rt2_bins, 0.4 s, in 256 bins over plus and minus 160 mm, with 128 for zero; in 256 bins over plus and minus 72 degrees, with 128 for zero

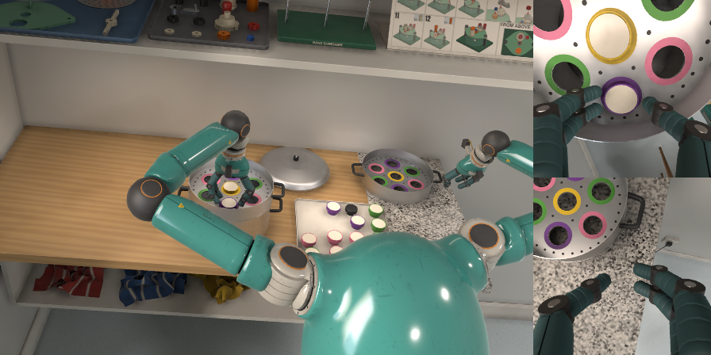R 463 -441 111, 41 -2 -91, 0 -100 2, 26, tips 0 -22 146, 12 21 147, -12 21 147. L 455 265 141, 0 0 -100, -47 -88 0, 47, tips 0 33 145, 12 -31 146, -12 -31 147. Base. Camera -638 556 1097, 75 -26 -61, -26 -96 10

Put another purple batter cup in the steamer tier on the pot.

0 128 128 128 128 128 128 203 128 128 128 128 128 128 128 128 128 132 100 152 128 128 124 146 128 128 128 128 128 128 128 128 128 128 128 128
